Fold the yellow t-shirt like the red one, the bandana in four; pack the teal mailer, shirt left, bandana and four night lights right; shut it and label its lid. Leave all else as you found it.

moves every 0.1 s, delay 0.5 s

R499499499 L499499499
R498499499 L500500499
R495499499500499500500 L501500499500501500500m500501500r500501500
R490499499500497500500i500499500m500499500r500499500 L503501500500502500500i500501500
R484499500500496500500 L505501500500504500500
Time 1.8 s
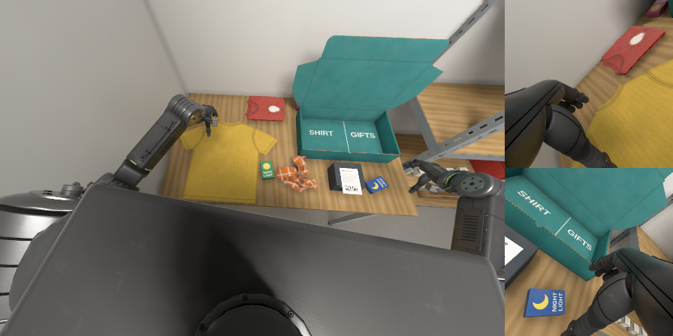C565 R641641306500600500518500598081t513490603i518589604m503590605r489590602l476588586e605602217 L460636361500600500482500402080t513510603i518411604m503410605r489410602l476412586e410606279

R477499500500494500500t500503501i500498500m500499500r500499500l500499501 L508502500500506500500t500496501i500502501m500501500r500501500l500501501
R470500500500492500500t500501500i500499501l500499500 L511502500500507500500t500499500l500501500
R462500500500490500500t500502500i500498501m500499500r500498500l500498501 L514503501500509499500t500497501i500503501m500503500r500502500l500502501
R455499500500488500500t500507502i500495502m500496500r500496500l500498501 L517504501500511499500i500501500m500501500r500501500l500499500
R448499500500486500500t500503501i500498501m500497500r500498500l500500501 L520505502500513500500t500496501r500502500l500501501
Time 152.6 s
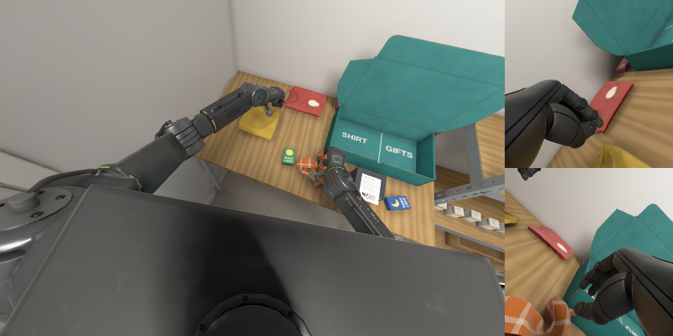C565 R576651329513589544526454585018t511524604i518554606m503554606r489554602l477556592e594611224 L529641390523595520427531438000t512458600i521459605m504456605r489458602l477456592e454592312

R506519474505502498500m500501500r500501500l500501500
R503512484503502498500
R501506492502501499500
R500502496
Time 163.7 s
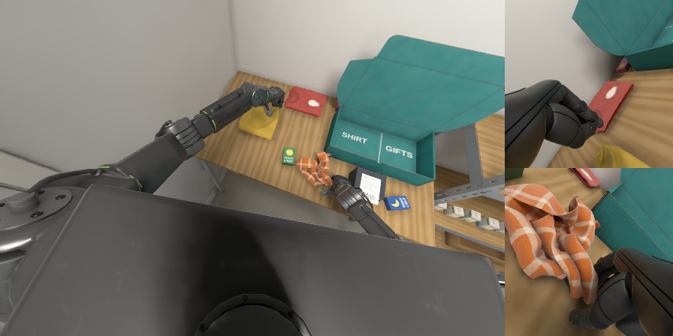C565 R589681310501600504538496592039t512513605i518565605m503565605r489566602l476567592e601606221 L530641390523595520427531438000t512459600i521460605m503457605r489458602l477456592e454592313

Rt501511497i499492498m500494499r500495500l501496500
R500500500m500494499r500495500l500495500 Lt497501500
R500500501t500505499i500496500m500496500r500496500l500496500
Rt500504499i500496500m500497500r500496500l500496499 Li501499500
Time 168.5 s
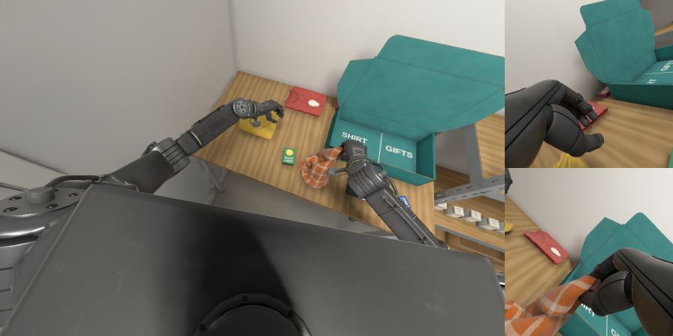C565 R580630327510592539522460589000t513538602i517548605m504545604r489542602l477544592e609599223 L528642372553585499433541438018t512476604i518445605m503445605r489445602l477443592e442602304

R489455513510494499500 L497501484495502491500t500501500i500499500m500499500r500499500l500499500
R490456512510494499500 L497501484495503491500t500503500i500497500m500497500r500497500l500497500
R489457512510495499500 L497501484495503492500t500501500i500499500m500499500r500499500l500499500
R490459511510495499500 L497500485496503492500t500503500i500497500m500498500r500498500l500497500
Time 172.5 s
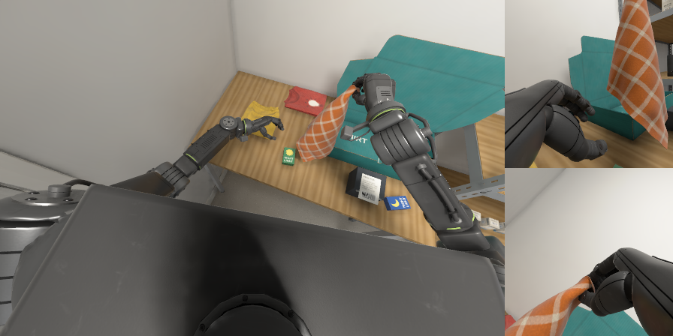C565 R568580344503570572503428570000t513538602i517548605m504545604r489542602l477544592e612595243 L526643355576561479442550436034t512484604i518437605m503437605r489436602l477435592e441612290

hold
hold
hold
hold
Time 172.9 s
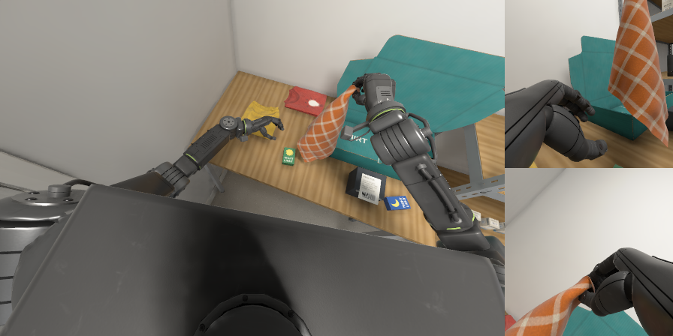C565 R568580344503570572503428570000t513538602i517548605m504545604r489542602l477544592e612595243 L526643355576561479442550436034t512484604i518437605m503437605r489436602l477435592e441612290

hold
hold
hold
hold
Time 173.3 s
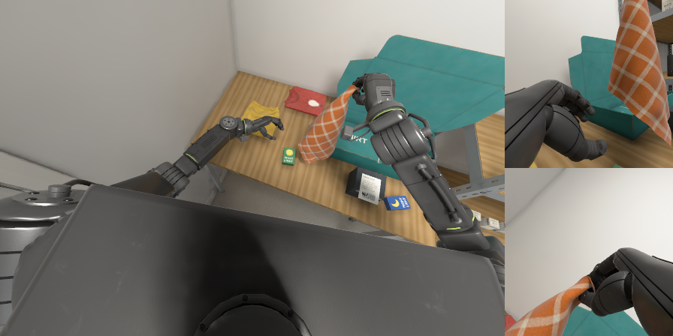C565 R568580344503570572503428570000t513538602i517548605m504545604r489542602l477544592e612595243 L526643355576561479442550436034t512484604i518437605m503437605r489436602l477435592e441612290

hold
hold
hold
hold
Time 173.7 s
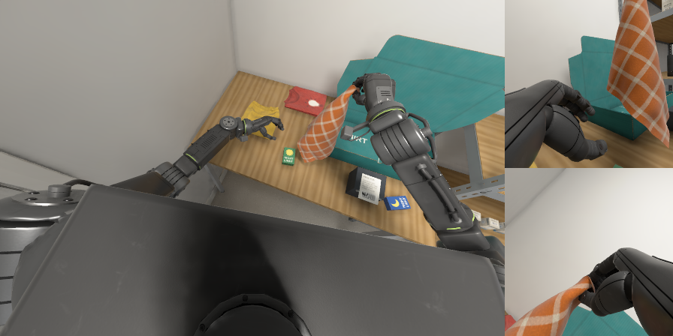C565 R568580344503570572503428570000t513538602i517548605m504545604r489542602l477544592e612595243 L526643355576561479442550436034t512484604i518437605m503437605r489436602l477435592e441612290

R499499499501499500500
R499500499503497501500
R499500499504496502500
R500501499506494503500
R500501499507492504500
R500501499509491504500
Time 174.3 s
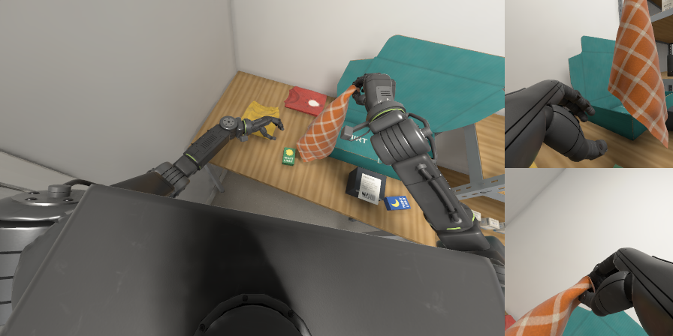C565 R568580344503570572503428569000t513538602i517548605m504545604r489542602l477544592e612595243 L526643355576561479442550436034t512484604i518437605m503437605r489436602l477435592e441612290

R499502499510489505500
R499502499511488506500
R500502500512487506500
R500502500512486506500
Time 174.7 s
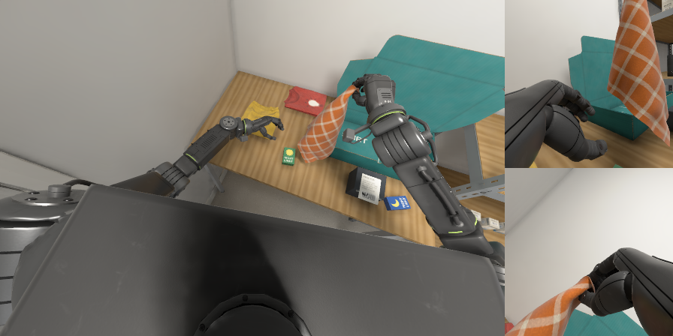C565 R568581344497566575501425566000t513538602i517548605m504545604r489542602l477544592e613595240 L526643355576561479442550436034t512484604i518437605m503437605r489436602l477435592e441612290

R500503500513486506500
R499503500513486507500
R499503500513486507500
R499503500513486507500
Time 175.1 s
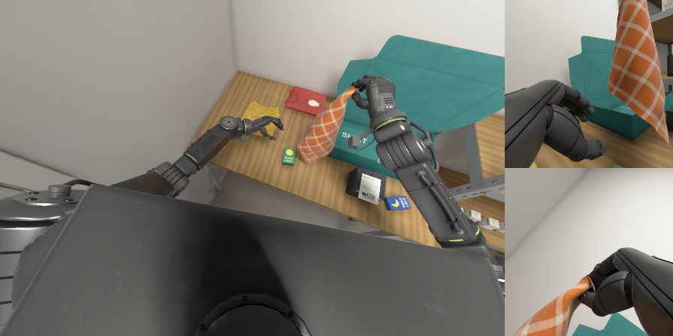C565 R568581344484557581498418557000t513538602i517548605m504545604r489542602l477544591e613595234 L526643355576561479442550436034t512484604i518437605m503437605r489436602l477435592e441612290

R500503500513486507500
R500503500513487507500
R500503501513487506500
R499503501512486506500
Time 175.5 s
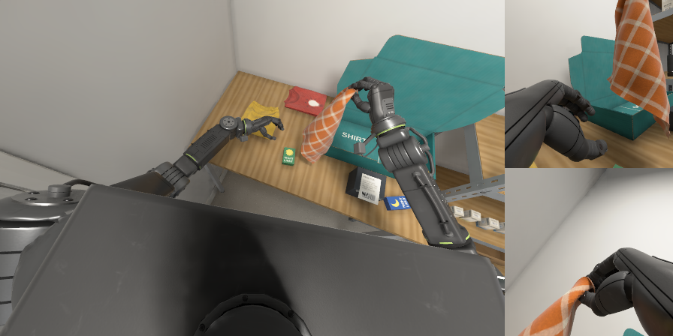C565 R567582345467543584496410544000t513538602i517548605m504545604r489542602l477544592e610599230 L526643355576561479442550436034t512484604i518437605m503437605r489436602l477435592e441612290

R499503501512486506500
R499503501512486507500
R499502502513486507500
R499502502513486507500
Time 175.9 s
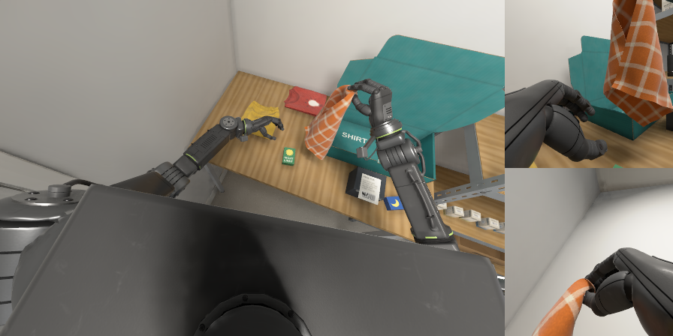C565 R567582345450527583498405530000t513538602i517548605m504545604r489542602l477544591e605603231 L526643355576561479442550436034t512484604i518437605m503437605r489436602l477435592e441612290

R498503502512486506500
R499503502512487506500
R498502502511488506500
R499502501510489505500
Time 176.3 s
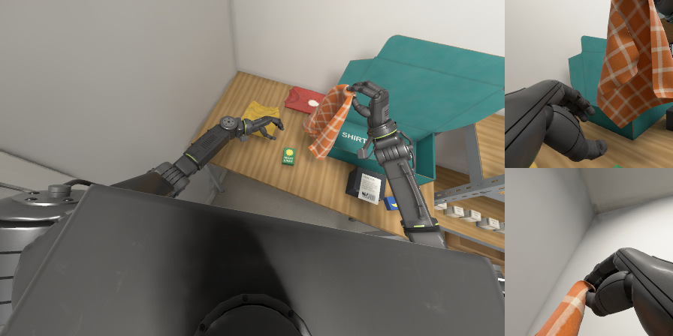C565 R567583346436511576501401516000t513538602i517548605m504545604r489542602l477544591e602606236 L526643355576561479442550436034t512484604i518437605m503437605r489436602l477435592e441612290

R498501501509490504500
R499501501507492503500
R499500501506493503500
R499500500
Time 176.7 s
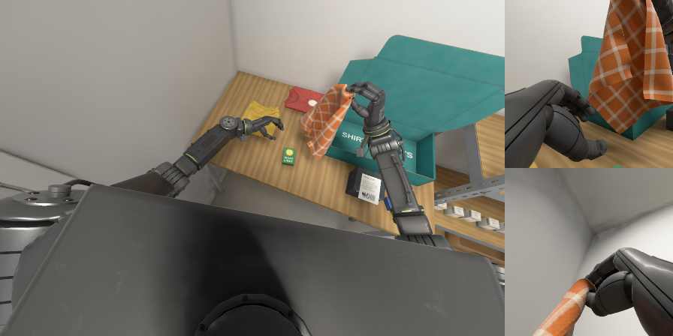C565 R566584346425495566508400502000t513538602i517548605m504545604r489542602l477544591e599607244 L526643355576561479442550436034t512484604i518437605m503437605r489436602l477435592e441612290

R499500499502497501500
R499500499
hold
hold
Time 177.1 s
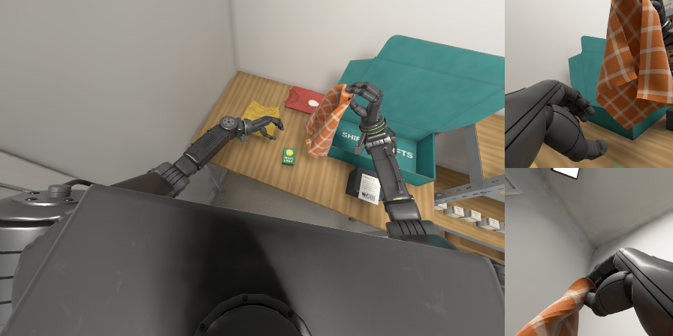C565 R566584347418485556513401493000t513538602i517548605m504545604r489542602l477544592e596608252 L526643355576561479442550436034t512484604i518437605m503437605r489436602l477435592e441612290

hold
hold
hold
hold
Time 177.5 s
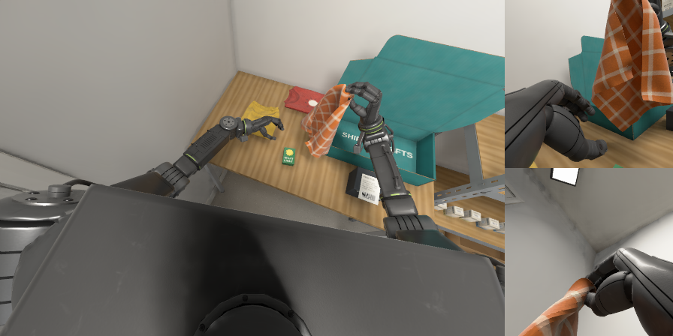C565 R566584347417483553515401491000t513538602i517548605m504545604r489542602l477544592e595607255 L526643355576561479442550436034t512484604i518437605m503437605r489436602l477435592e441612290

hold
hold
hold
hold
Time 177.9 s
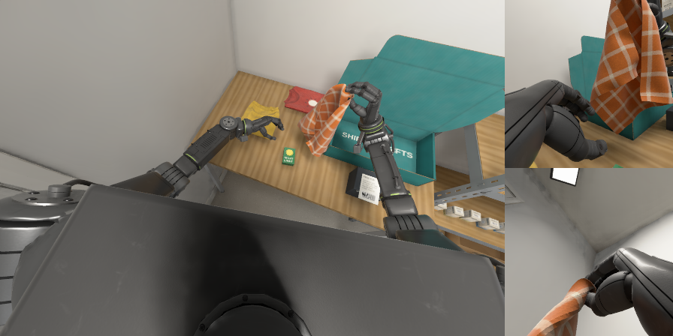C565 R566584347417483553515401491000t513538602i517548605m504545604r489542602l477544591e595607255 L526643355576561479442550436034t512484604i518437605m503437605r489436602l477435592e441612290

hold
hold
hold
hold
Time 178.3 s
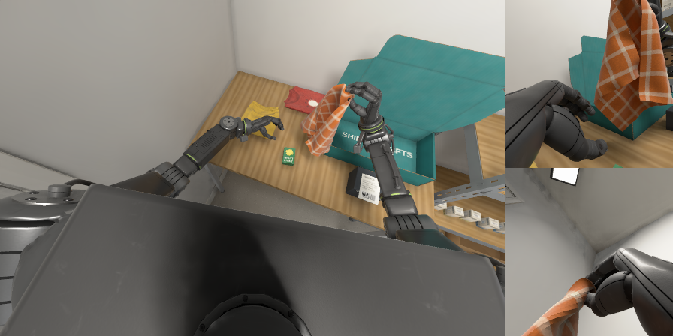C565 R566584347417483553515401491000t513538602i517548605m504545604r489542602l477544592e595607255 L526643355576561479442550436034t512484604i518437605m503437605r489436602l477435592e441612290

hold
hold
hold
hold
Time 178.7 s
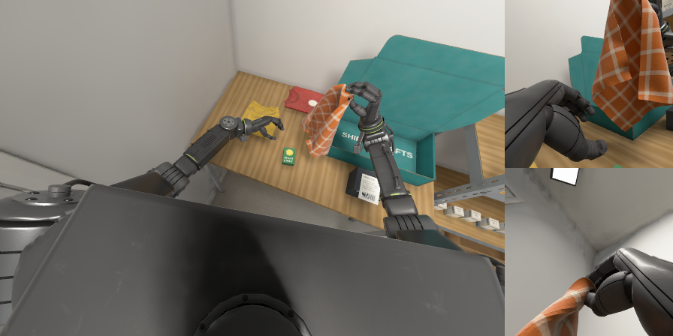C565 R566584347417483553515401491000t513538602i517548605m504545604r489542602l477544592e595607255 L526643355576561479442550436034t512484604i518437605m503437605r489436602l477435592e441612290

hold
hold
hold
hold
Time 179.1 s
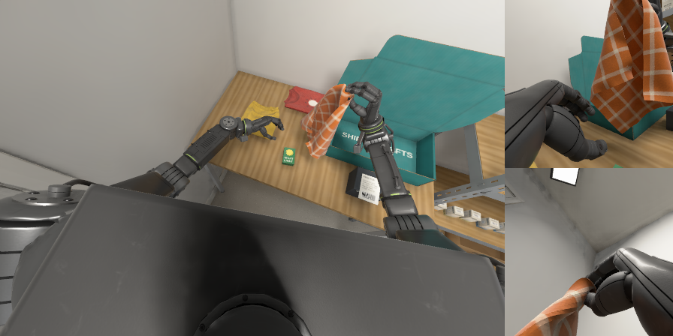C565 R566584347417483553515401491000t513538602i517548605m504545604r489542602l477544592e595607255 L526643355576561479442550436034t512484604i518437605m503437605r489436602l477435592e441612290

hold
hold
hold
hold
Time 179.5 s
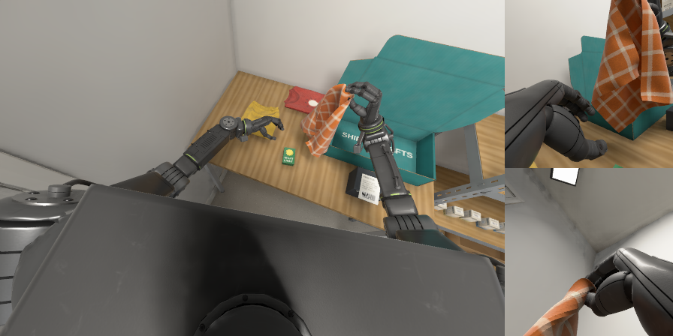C565 R566584347417483553515401491000t513538602i517548605m504545604r489542602l477544591e595607255 L526643355576561479442550436034t512484604i518437605m503437605r489436602l477435592e441612290

hold
hold
hold
hold
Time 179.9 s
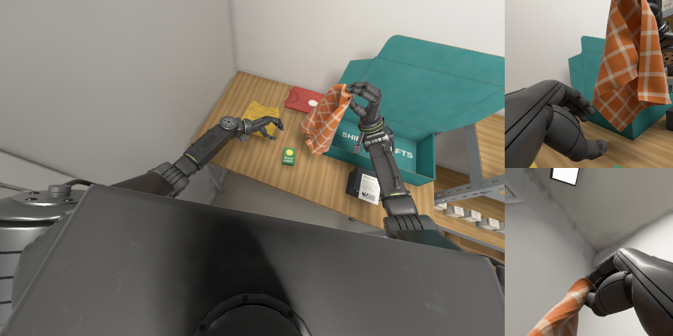C565 R566584347417483553515401491000t513538602i517548605m504545604r489542602l477544592e595607255 L526643355576561479442550436034t512484604i518437605m503437605r489436602l477435592e441612290

hold
hold
hold
hold
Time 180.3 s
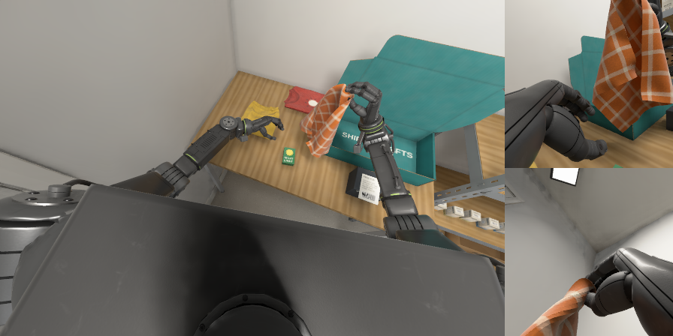C565 R566584347417483553515401491000t513538602i517548605m504545604r489542602l477544592e595607255 L526643355576561479442550436034t512484604i518437605m503437605r489436602l477435592e441612290

hold
hold
hold
hold
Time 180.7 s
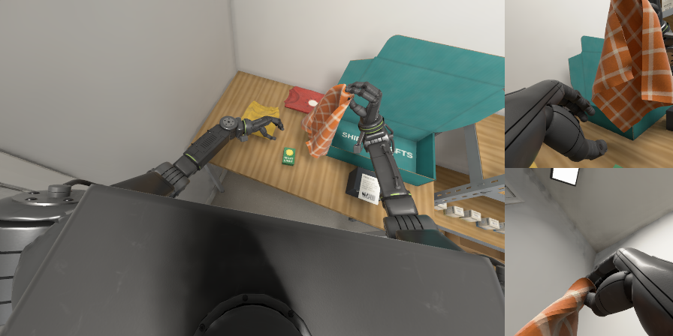C565 R566584347417483553515401491000t513538602i517548605m504545604r489542602l477544592e595607255 L526643355576561479442550436034t512484604i518437605m503437605r489436602l477435592e441612290

hold
hold
hold
hold
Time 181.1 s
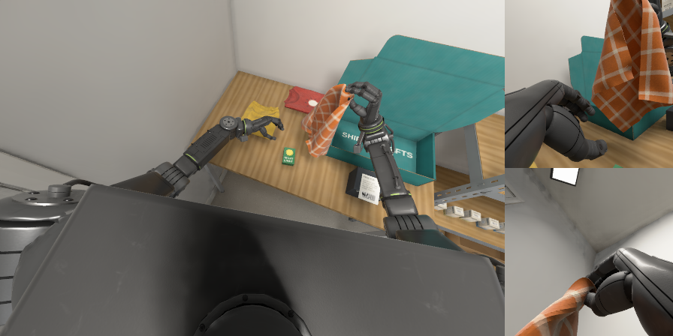C565 R566584347417483553515401491000t513538602i517548605m504545604r489542602l477544592e595607255 L526643355576561479442550436034t512484604i518437605m503437605r489436602l477435592e441612290

hold
hold
hold
hold
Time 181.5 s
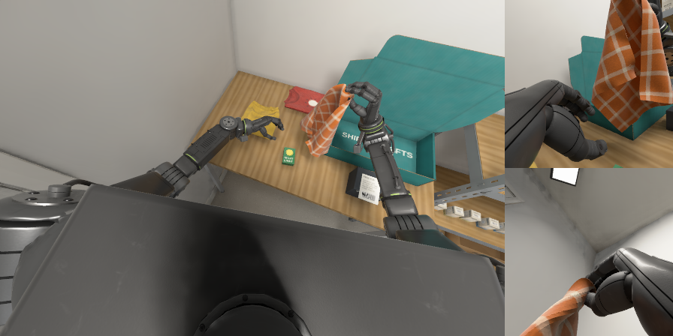C565 R566584347417483553515401491000t513538602i517548605m504545604r489542602l477544592e595607255 L526643355576561479442550436034t512484604i518437605m503437605r489436602l477435592e441612290

hold
hold
hold
hold
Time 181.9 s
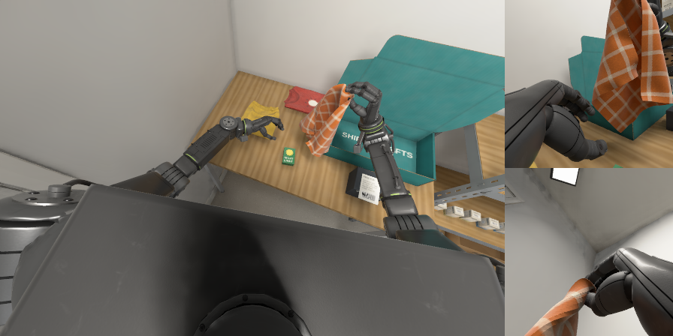C565 R566584347417483553515401491000t513538602i517548605m504545604r489542602l477544591e595607255 L526643355576561479442550436034t512484604i518437605m503437605r489436602l477435592e441612290

hold
hold
hold
hold
hold
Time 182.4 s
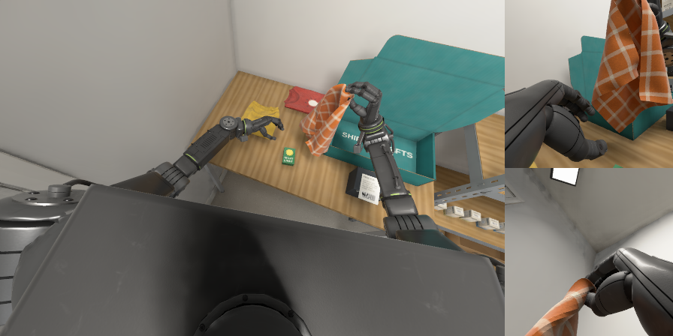C565 R566584347417483553515401491000t513538602i517548605m504545604r489542602l477544592e595607255 L526643355576561479442550436034t512484604i518437605m503437605r489436602l477435592e441612290

hold
hold
hold
hold
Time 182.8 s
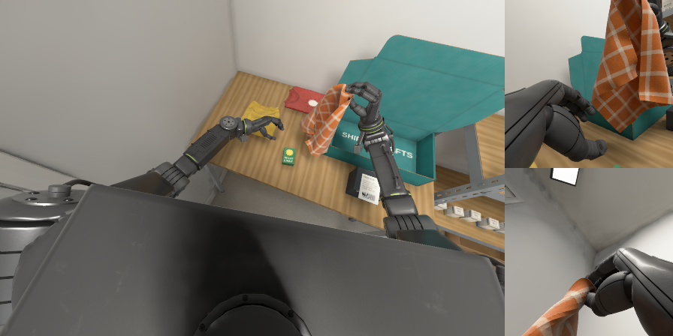C565 R566584347417483553515401491000t513538602i517548605m504545604r489542602l477544591e595607255 L526643355576561479442550436034t512484604i518437605m503437605r489436602l477435592e441612290

hold
hold
hold
hold
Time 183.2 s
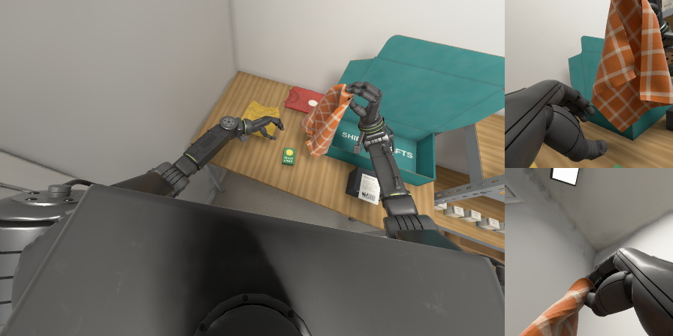C565 R566584347417483553515401491000t513538602i517548605m504545604r489542602l477544592e595607255 L526643355576561479442550436034t512484604i518437605m503437605r489436602l477435592e441612290

R498499498 L499498499499500500500
R498498498501499500500 L499498498497500499500
R497497497 L500497497495501498500
R496496497500498500500 L500496496492501497500
R494495496500497500500 L501494495489502496500
R493494495500496500500 L501493493486502495500e499497505
R492494495500496500500 L501492492483502494500
R491493495500496500500 L500491491482502493500m500499500l500499500
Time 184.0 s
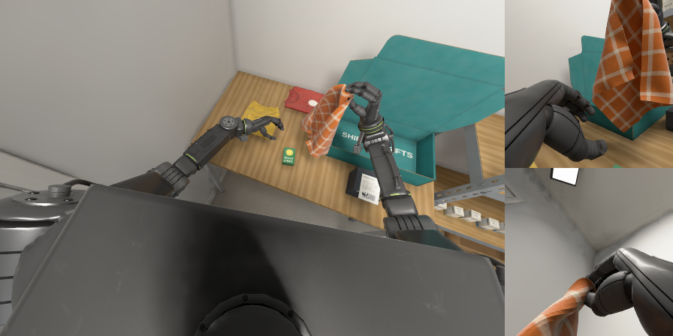C565 R566584347417483553515401491000t513538602i517548605m504545604r489542602l477544592e595607255 L526642355576561478442550435034t512484604i518437605m503437605r489436602l477435592e440612290

R491493494500496500500 L500491491481503493500
R491493494500496500500 L501491491481503493500
R492493494500495500500 L501491491481503493500
R492493494500495500500 L502492491481502493500t501501500i500499500
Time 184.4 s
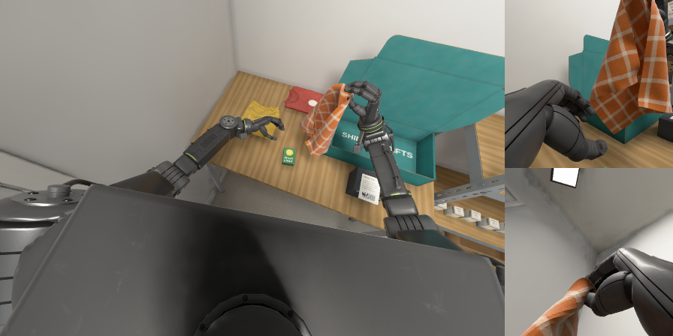C565 R564583346415483550515402491000t513538602i517548605m504545604r489542602l477544592e595607255 L527641353578555470443544431034t512484604i518437605m503437605r489436602l477435592e441612290

R492492494501495500500 L501492491481503493500
R491492494501496500500 L501492491481503493500
R491492494500496500500 L501492490481503493500
R491493494500496500500 L501492490481502493500
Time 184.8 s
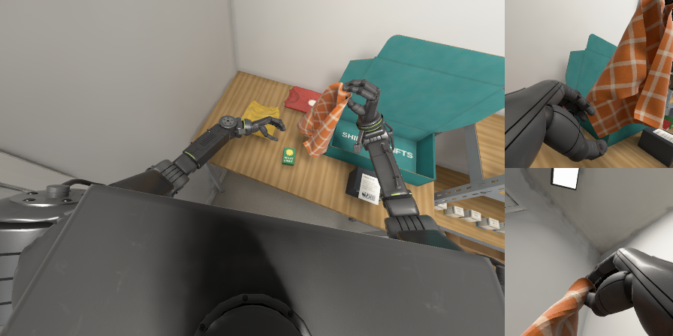C565 R562581344413483547515402492000t513538602i517548605m504545604r489542602l477544592e595607255 L527638350581542459444535425035t512484604i518437605m503436605r489436602l477434592e440611291

R492494494500496500500 L502492490482502493500
R492493494500496500500 L502492491483502493500
R493494495500496500500 L501493492485502494500
R494495496500497500500 L500494493488502495500
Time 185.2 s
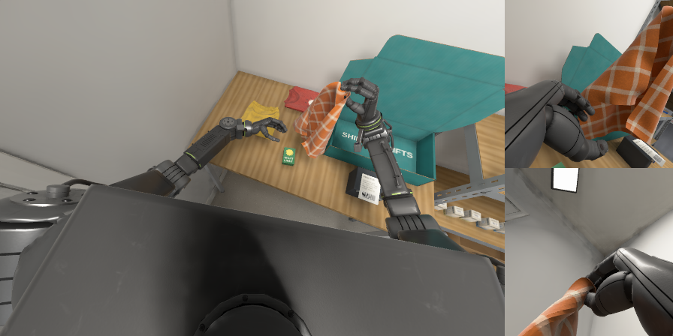C565 R559579342411482541516402492000t513538602i517548605m504545604r489542602l477544592e596606255 L528634347582523448443520420036t513485604i518436605m503436605r489436602l477434592e441611291

R496496497 L500496495492502497500
R497497498500499500500 L500497496495501498500
R498498498 L500498498497501499500
hold
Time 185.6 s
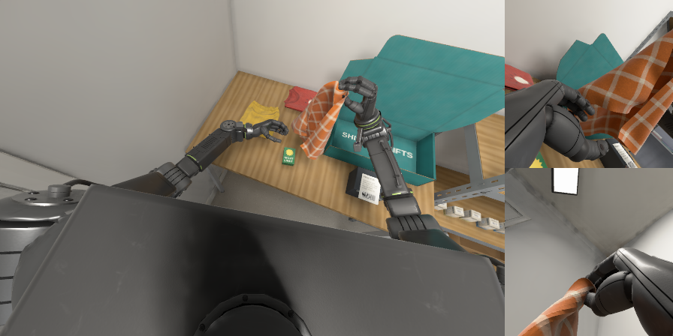C565 R556577341409482537516402493000t513538602i517548605m504545604r489542602l477544591e596606255 L529631344582505443443508418036t513485604i518436605m503436605r489436602l477434592e442612289

hold
hold
hold
hold
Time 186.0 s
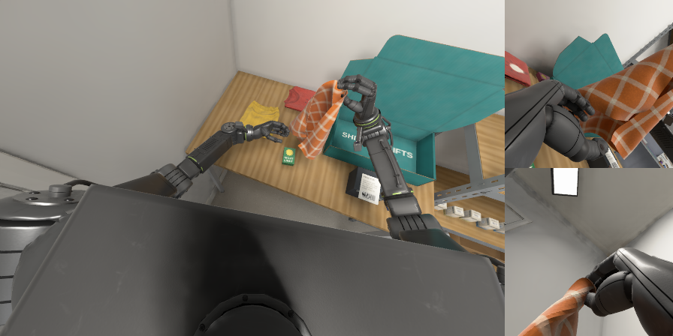C565 R555575340408482535516402494000t513538602i517548605m504545604r489542602l477544592e596606255 L529630342581494441441501419036t513485604i518436605m503436605r489436602l477434592e443613289

hold
hold
hold
hold
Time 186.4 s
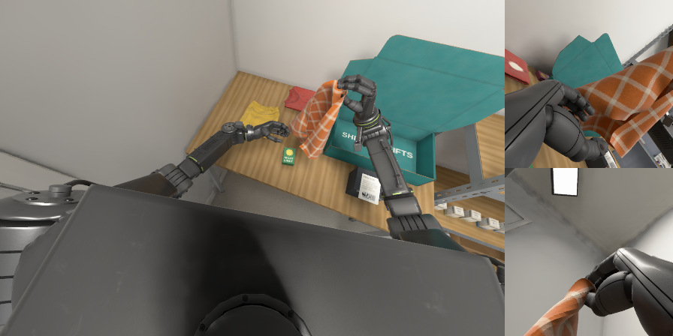C565 R555575340408482534517402494000t513538602i517548605m504545604r489542602l477544592e596606255 L529629342580493441441500420036t513485604i518436605m503436605r489436602l477434592e443613289

hold
hold
hold
hold
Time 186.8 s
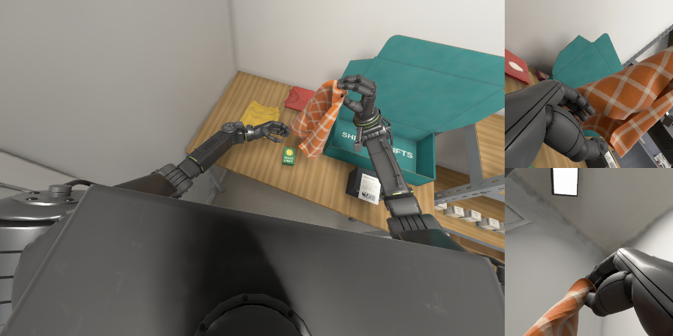C565 R555575340408482534517402494000t513538602i517548605m504545604r489542602l477544591e596606255 L529629342580493441441500420036t513485604i518436605m503436605r489436602l477434592e443613289

hold
hold
hold
hold
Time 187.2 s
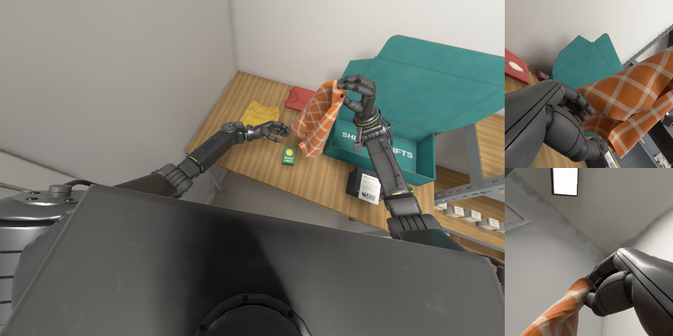C565 R555575340408482534517402494000t513538602i517548605m504545604r489542602l477544591e596606255 L529629342580493441441500420036t513485604i518436605m503436605r489436602l477434592e443613289

hold
hold
hold
hold
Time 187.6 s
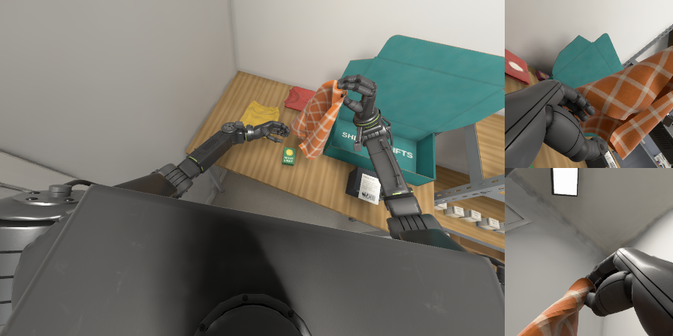C565 R555575340408482534517402494000t513538602i517548605m504545604r489542602l477544591e596606255 L529629342580493441441500420036t513485604i518436605m503436605r489436602l477434592e443613289

hold
hold
hold
hold
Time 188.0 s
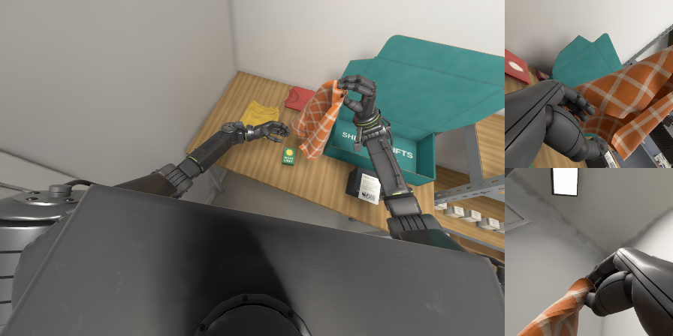C565 R555575340408482534517402494000t513538602i517548605m504545604r489542602l477544592e596606255 L529629342580493441441500420036t513485604i518436605m503436605r489436602l477434592e443613289

L501499497
L503499496
L506499493
L510498491e501501499
L513498488e502501497
L516498487
L517497486
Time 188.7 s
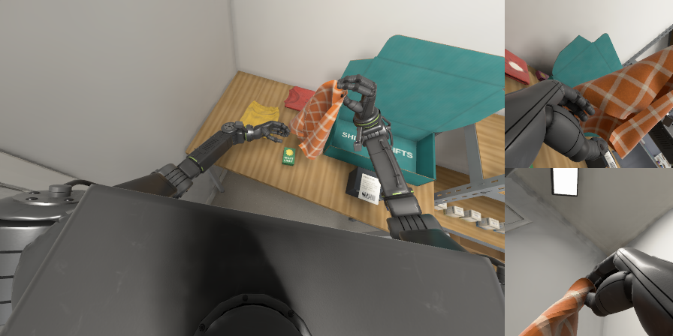C565 R555575340408482534517402494000t513538602i517548605m504545604r489542602l477544592e596606255 L529629342580493441441500420036t513485604i518436605m503436605r489436602l477434592e443613289

L518497486
L518497486
L518497486
L517498486500499500500
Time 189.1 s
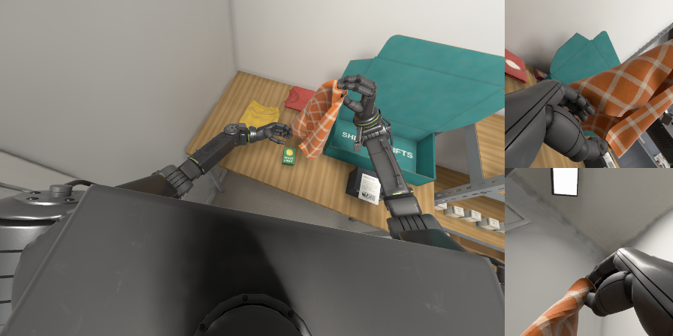C565 R555575340408482534517402494000t513538602i517548605m504545604r489542602l477544592e596606255 L532629340580493441441500420036t513485604i518436605m503436605r489436602l477434592e443613288

L517498485
L516498486
L514497488
L510498491
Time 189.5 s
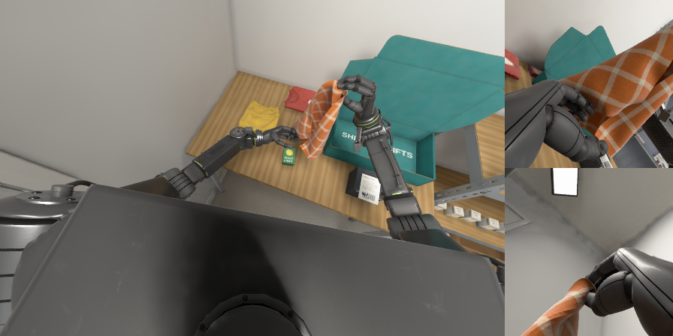C565 R555575340408482534517402494000t513538602i517548605m504545604r489542602l477544591e596606255 L539628335580493441441500420036t513485604i518436605m503436605r489436602l477434592e445615286

L507498494
L503499496
hold
hold
